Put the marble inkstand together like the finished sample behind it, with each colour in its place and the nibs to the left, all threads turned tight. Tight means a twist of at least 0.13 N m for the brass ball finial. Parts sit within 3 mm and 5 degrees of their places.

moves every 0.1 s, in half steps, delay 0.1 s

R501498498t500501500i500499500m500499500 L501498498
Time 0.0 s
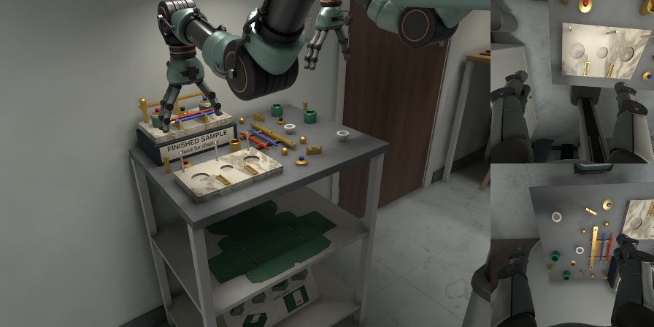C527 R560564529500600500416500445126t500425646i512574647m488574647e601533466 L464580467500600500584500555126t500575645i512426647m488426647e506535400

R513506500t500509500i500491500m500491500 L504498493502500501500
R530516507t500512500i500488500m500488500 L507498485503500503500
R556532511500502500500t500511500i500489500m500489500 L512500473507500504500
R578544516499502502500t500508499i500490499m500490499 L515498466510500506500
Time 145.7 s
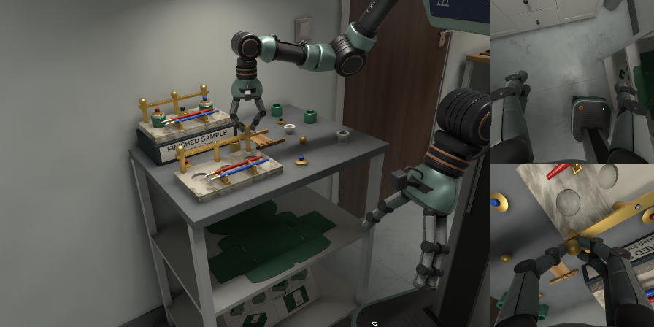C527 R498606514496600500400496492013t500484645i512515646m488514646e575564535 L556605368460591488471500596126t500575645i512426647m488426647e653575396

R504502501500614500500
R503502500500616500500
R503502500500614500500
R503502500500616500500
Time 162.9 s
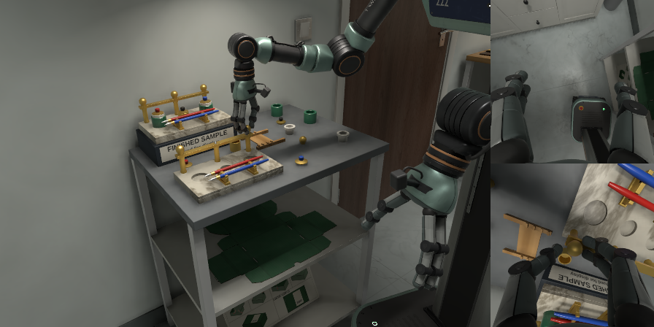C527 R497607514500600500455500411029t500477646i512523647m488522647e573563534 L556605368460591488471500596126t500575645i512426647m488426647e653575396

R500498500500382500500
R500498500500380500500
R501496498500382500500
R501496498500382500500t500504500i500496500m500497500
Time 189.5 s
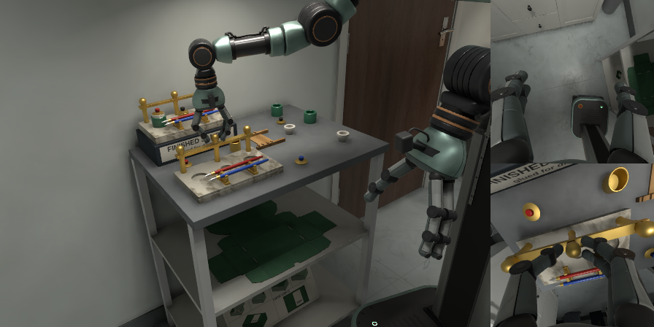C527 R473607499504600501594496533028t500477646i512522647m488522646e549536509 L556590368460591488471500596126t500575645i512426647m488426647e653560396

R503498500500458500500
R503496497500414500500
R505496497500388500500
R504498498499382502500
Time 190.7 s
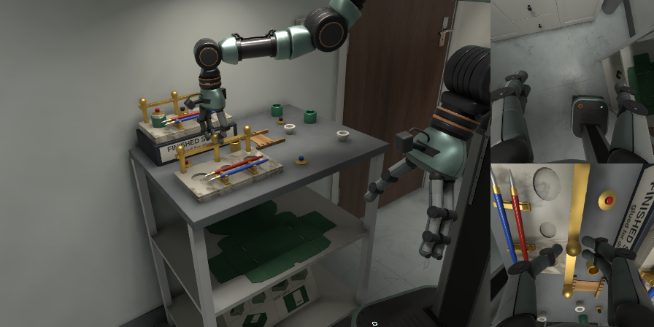C527 R474607498499600502426498568029t500476646i512522647m488522646e553540509 L556590368460591488471500596126t500575645i512426647m488426647e653560396

R503496503500382500500
R503498503498382499500
R503498503498380499500
R500498503500378500500
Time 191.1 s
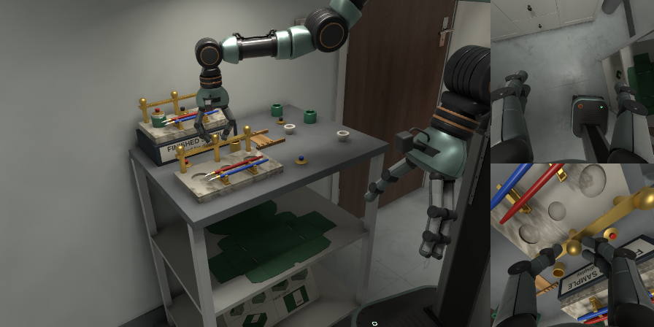C527 R474607499498600500400498491029t500476646i512522647m488522646e554540511 L556590368460591488471500596126t500575645i512426647m488426647e653560396

R502498501500380500500
R502498501501380498500
R502498501501380498500
R500496500500380500500
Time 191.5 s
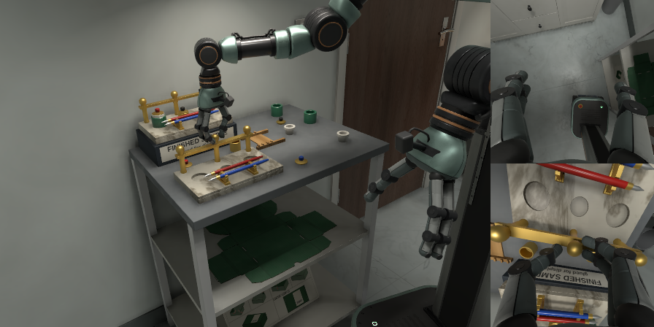C527 R474607499499600499440499420029t500476646i512522647m488522646e553540511 L556590368460591488471500596126t500575645i512426647m488426647e653560396

R500496500500382500500
R500498500502380501500
R500498500502380501500
R501498498500382500500t500503500i500497500m500497500
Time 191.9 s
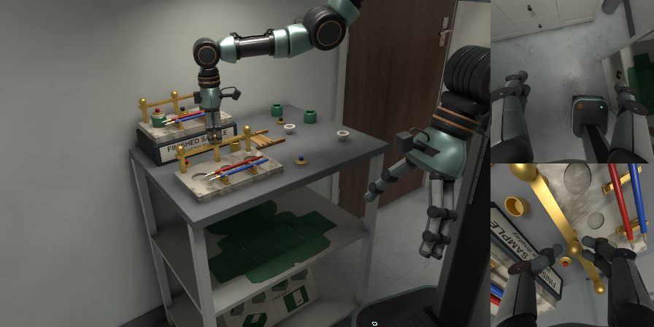C527 R474607499500600499509499400029t500476646i512522647m488522646e552539511 L556590368460591488471500596126t500575645i512426647m488426647e653560396

R501498498500380500500t500505500i500495500m500496500
R501498498502378501500t500505500m500496500
R501496498502378501500t500505500i500495500m500496500
R503496497500386500500t500505500i500495500m500496500
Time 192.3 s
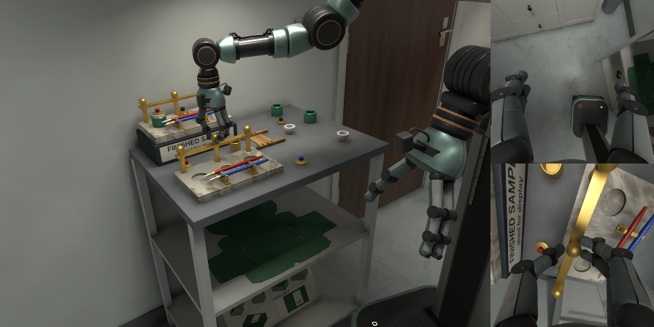C527 R473607499500600500586500449021t500481645i512518647m488519646e552538510 L556590368460591488471500596126t500575645i512426647m488426647e653560396

R501498498500426500500t500505500i500495500m500495500
R501498498499478502500t500500499i500495500m500498500
R503498500499538502500t500503498i500498499
R504498501500586500500t500509496i500494497m500493497
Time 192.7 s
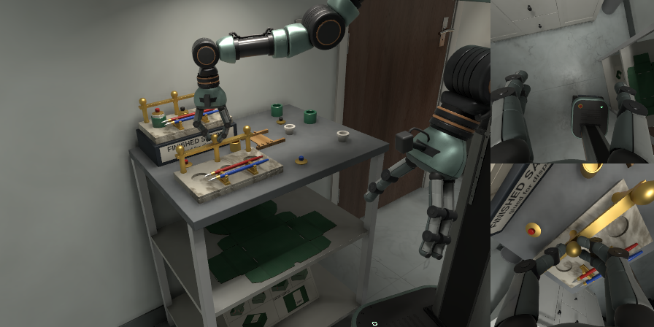C527 R473607499500600499599500486017t500482646i512515647m488517647e552538510 L556590368460591488471500596126t500575645i512426647m488426647e653560396

R502498501500614500500t500513495i500492496m500491496
R503496500500618500500i500493497
R503496500502618501500t500511496
R503496500502616501500t500512496i500491497m500490497
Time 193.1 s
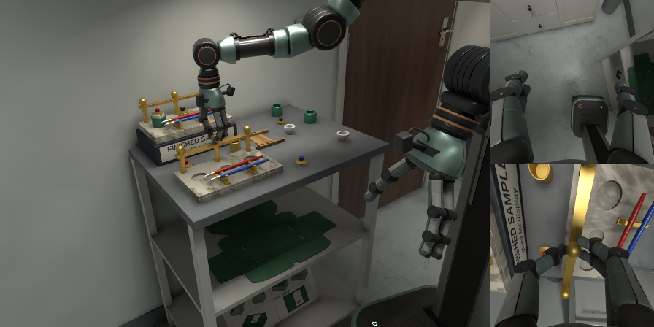C527 R474607499500600500562500422014t500484645i512514646m488516646e552539510 L556590368460591488471500596126t500575645i512426647m488426647e653560396

R503496500500620500500t500511496i500492497
R503496500500618500500t500513495i500491496m500489496
R502496501500620500500t500514494i500489496m500488496
R502496501500616500500t500515494m500487495
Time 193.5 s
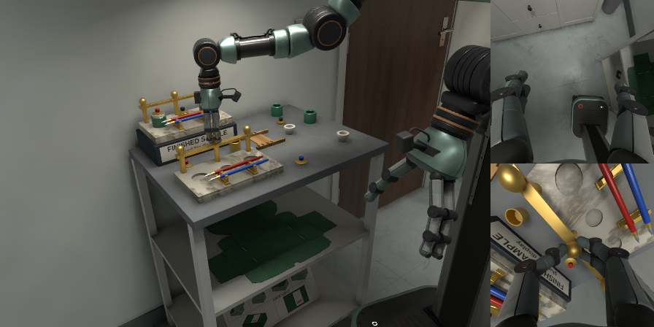C527 R474607499500600501484501401014t500485645i512514646m488516646e552539510 L556590368460591488471500596126t500575645i512426647m488426647e653560396

R502496501500618500500
R502496501502618501500
R502496501502616501500
R503496503502616501500
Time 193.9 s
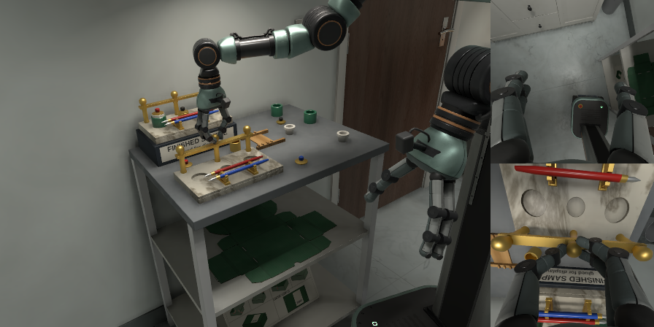C527 R474607499500600501417501444013t500485645i512514646m488516646e552539510 L556590368460591488471500596126t500575645i512426647m488426647e653560396

R503496503500620500500
R503496503500618500500
R503496503500618500500
R503496503500618500500
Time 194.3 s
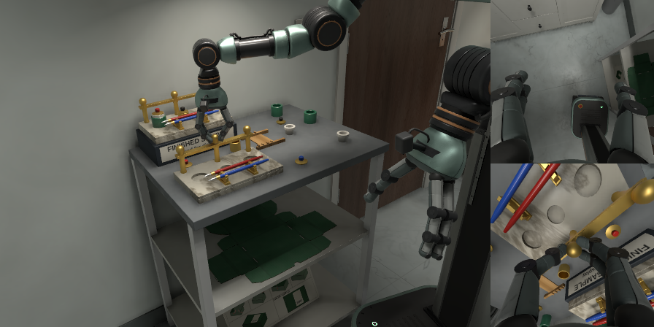C527 R474607498501600500401501513013t500485645i512514646m488516646e553539510 L556590368460591488471500596126t500575645i512426647m488426647e653560396

R503496503500618500500
R503496503501620498500
R503496503501618498500
R503496503500620500500
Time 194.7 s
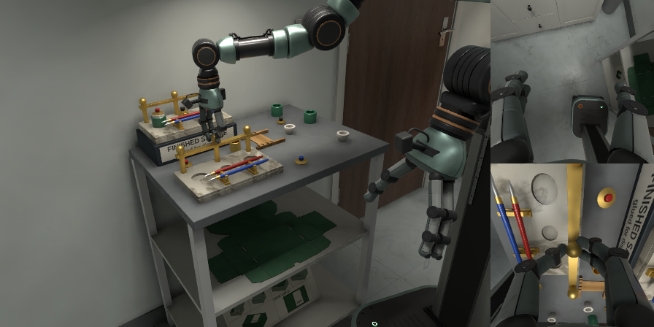C527 R474607498501600499442501581013t500485645i512514646m488516646e552539510 L555590368460591488471500596126t500575645i512426647m488426647e653560396

R505496504502620501500
R505496504500618500500
R505496504501616498500
R506496502501620498500
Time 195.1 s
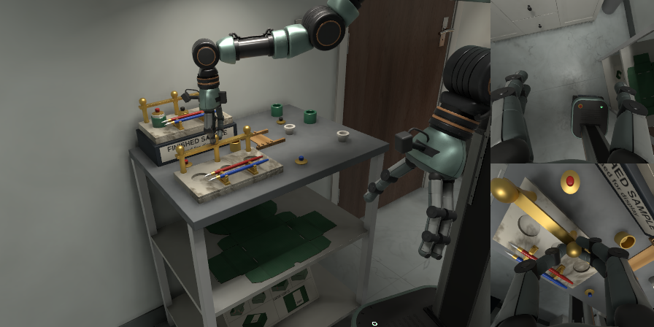C527 R473607498500600499531501595013t500484645i512513646m488516646e552539510 L555590368460591488471500596126t500575645i512426647m488426647e653560396

R504496501500618500500
R504496501500612500500t500512495i500492497m500490496
R504496501500580500500t500505499i500497499m500496499
R506496500500538500500t500499500i500501500m500501500
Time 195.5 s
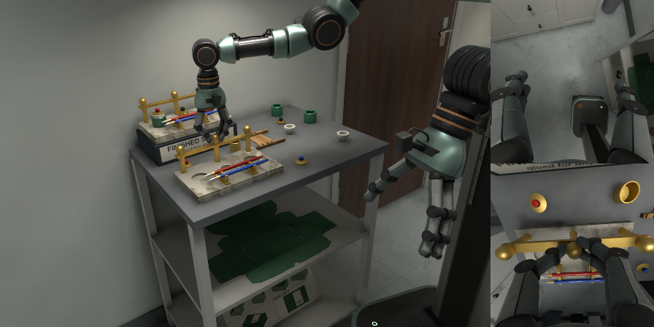C527 R473607499500600499590501545013t500484645i512513646m488516646e552539510 L556590368460591488471500596126t500575645i512426647m488426647e653560396

R506496500500512500500t500498500i500502500m500502500
Rt500497500i500503500m500503500
Rt500497500i500504500m500504500
R503498500t500495499i500507500m500505500
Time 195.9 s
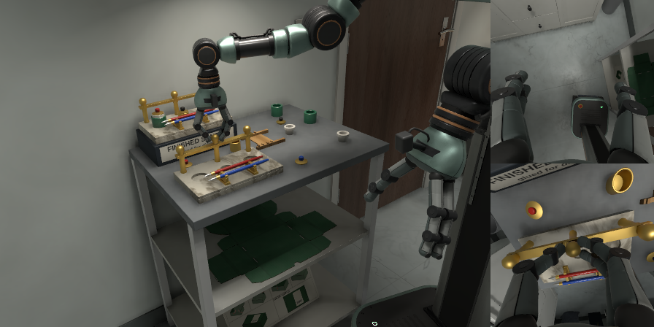C527 R473607499499600499593501536020t500481646i512516646m488518646e552539510 L556590368460591488471500596126t500575645i512426647m488426647e653560396

Rm500503500
Rt500497500m500502500
hold
R503498500500470500500
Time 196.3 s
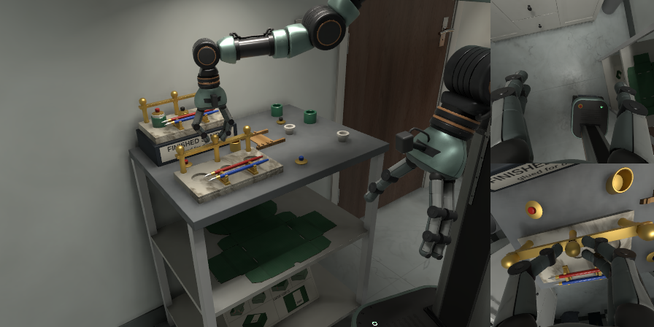C527 R473607499500600499593501536029t500476645i512522647m488522647e552539510 L556590368460591488471500596126t500575645i512426647m488426647e653560396

R504498498500426500500
R504498498500394500500
R504496498500384500500
R503496500500380500500
